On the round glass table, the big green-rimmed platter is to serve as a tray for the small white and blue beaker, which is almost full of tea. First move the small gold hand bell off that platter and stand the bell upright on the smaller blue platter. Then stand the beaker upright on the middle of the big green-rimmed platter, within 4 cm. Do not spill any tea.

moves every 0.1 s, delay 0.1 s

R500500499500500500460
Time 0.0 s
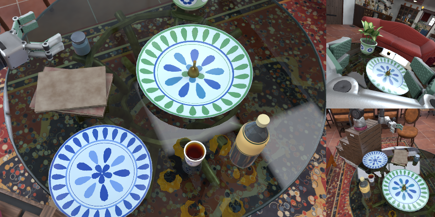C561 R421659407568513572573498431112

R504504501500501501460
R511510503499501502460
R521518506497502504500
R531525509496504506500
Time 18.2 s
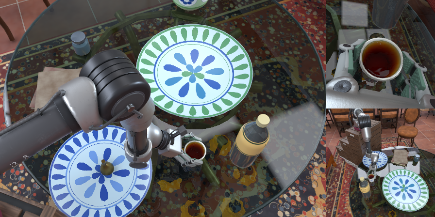C561 R528757354574567499498500400071

R499490505
R499489506500499500500
R500488508500499500500
R500487509500498500500
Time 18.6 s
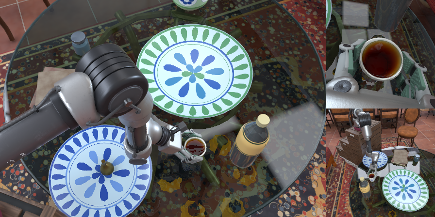C561 R528754355574567499499500400071

R500487510500498499500
R500486511500498499500
R499486512500498500500
R499486514500498500500
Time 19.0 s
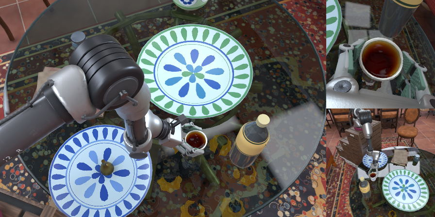C561 R528748360574567502502500400071

R500485515501497500500
R500486516501497500500
R500486518500497499500
R500487519500497499500
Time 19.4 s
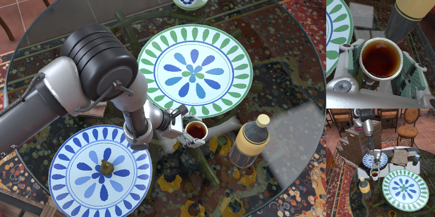C561 R528742367574567505506501400071

R500487520500496500500
R500487522500496500500
R500488524500496500500
R500491524500496500500
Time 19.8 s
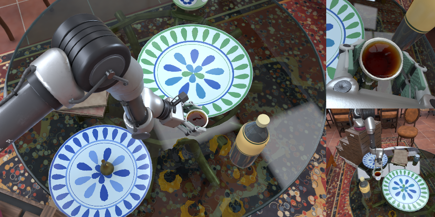C561 R529738374574567508511500401071

R501492525501496499500
R500492527501495499500
R500494528500495500500
R500495528500495500500
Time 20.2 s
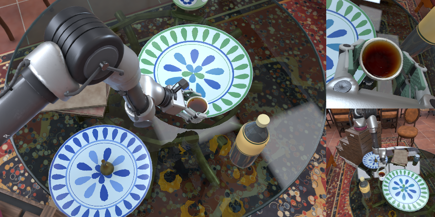C561 R529734387573567513518500402071

R500497529500495500500
R500498530500495500500
R500498530501495499500
R500498530501494499500
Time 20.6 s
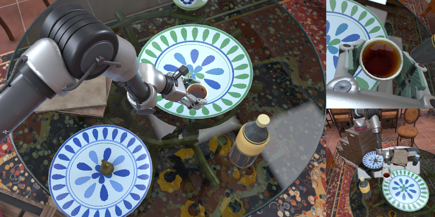C561 R530733398572567517524500403071

R500499529500494500500
R500499528500495500500
R500500528501495500500
R500502527501495500500
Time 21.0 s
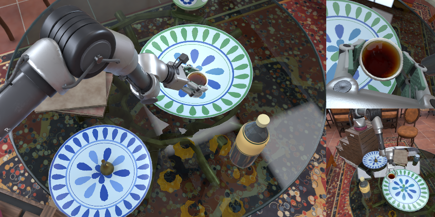C561 R531733413570567524532500405071

R500504525500495500500
R500504525500496499500
R499506523500496499500
R499507522501496499500
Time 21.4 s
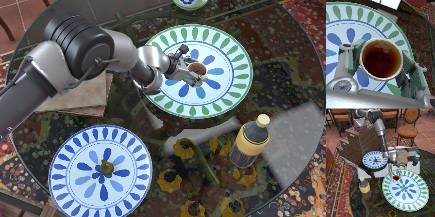C561 R531735424569567528538500408071

R500509520501496500500
R500510519500497500500
R500511518500497500500
R499512517500497500500
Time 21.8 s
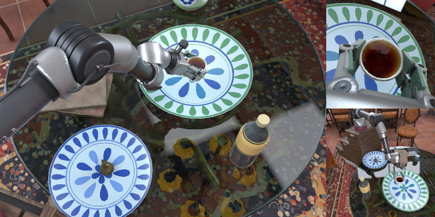C561 R532738433567567532543500410071

R500512515501497500500
R500511514501497499500
R500512512
R499512511500498500500
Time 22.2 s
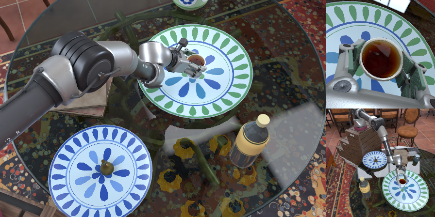C561 R532744441566567535547500412071

R500511510500498500500
R500509509500498499500
R499508508
R499507507501499500500
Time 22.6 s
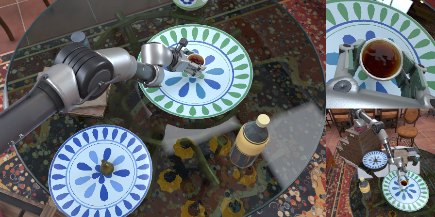C561 R532750445565567537549500413071

R499505505501499500500
R500505503
R500503503
R499502502500499500500
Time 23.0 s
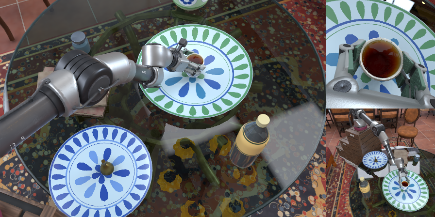C561 R532753448564567538550501414071

hold
hold
hold
hold
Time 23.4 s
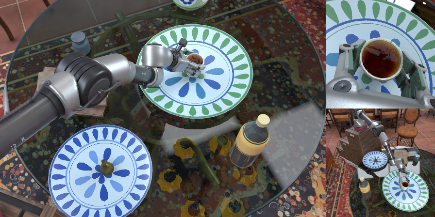C561 R532754449564567538551501414071

hold
hold
hold
R500501500
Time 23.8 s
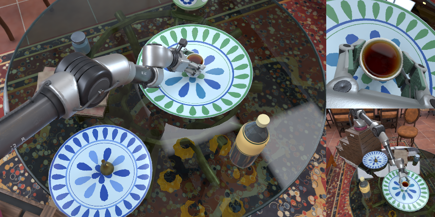C561 R532754449564567538551501414071

R500502500
R499504499
R499503499
R499503500
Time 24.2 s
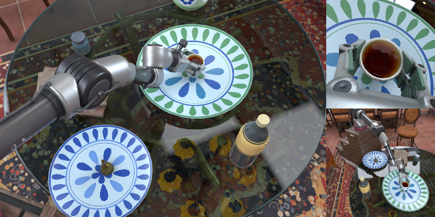C561 R532754449564567538551501414071

R499502500
R499502499
R500501499
R500501500
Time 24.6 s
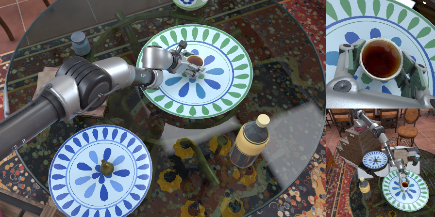C561 R532756449564567538551501414071

R499502500
R499502500
R499499499
hold
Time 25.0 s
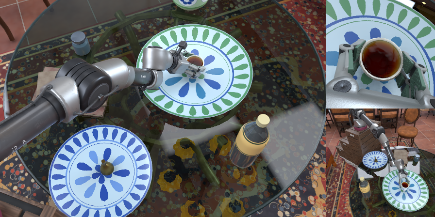C561 R532757449564567538551500414071

hold
hold
hold
hold
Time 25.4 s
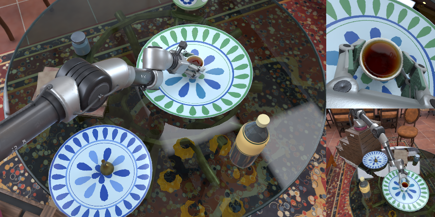C561 R532757449564567538551500414071

hold
R500499500500500500535
R500500500
hold
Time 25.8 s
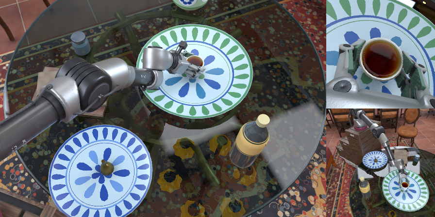C561 R532757449564567538551500414071

hold
hold
hold
hold
